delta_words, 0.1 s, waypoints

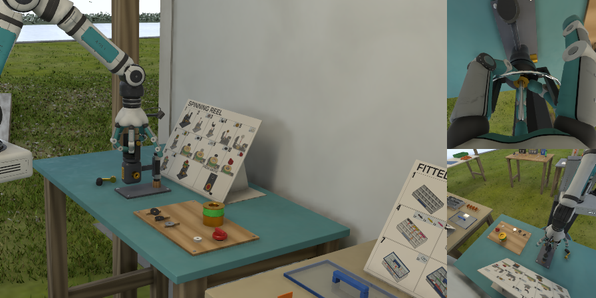R -277 519 1848, 0 100 0, -48 0 -88, 21, tips 0 -18 132, 91 -30 144, 11 15 133, -11 15 132, -89 -30 145. Camera 655, 1 26 97, 100 -4 0

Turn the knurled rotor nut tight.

R right 0 cw 15 close 14t500501500i499500500m499498499r502497498l500500500
